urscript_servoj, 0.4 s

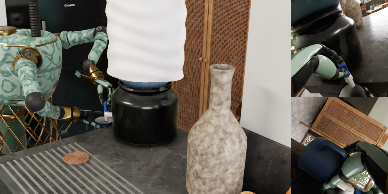R joints 53 57 64 126 -59 52 -143, 366 -103 -1, 94 -6 -34, 7 100 3, 73, tips 13 -7 104, 17 79 105, 3 80 106. L joints 105 5 62 111 25 50 -47, 388 -125 97, 9 -48 -87, -92 30 -26, 9, tips 13 -29 105, 18 -51 105, 3 -50 106. Torso joints 708. Camera 784 -1769 735, -13 93 -34, 99 14 1
servoj([0.9294, 0.9934, 1.1105, 2.1954, -1.0324, 0.9041, -2.4914]) # right
rq_move(23) # right
set_thumb([0.013, -0.007, 0.104]) # right
set_index([0.017, 0.079, 0.105]) # right
set_middle([0.003, 0.080, 0.106]) # right
servoj([1.8382, 0.0846, 1.0778, 1.9397, 0.4358, 0.8720, -0.8183]) # left
rq_move(227) # left
set_thumb([0.013, -0.029, 0.105]) # left
set_index([0.018, -0.051, 0.105]) # left
set_middle([0.003, -0.050, 0.106]) # left
set_torso([0.708])

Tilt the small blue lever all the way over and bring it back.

servoj([0.9300, 0.9924, 1.1106, 2.1966, -1.0295, 0.9052, -2.4945]) # right
rq_move(72) # right
set_thumb([0.012, 0.018, 0.107]) # right
set_index([0.017, 0.060, 0.105]) # right
set_middle([0.004, 0.067, 0.105]) # right
servoj([1.7947, 0.0905, 1.0671, 1.9939, 0.2944, 0.9758, -0.7719]) # left
rq_move(255) # left
set_thumb([0.014, -0.043, 0.100]) # left
set_index([0.017, -0.042, 0.102]) # left
set_middle([0.003, -0.045, 0.103]) # left
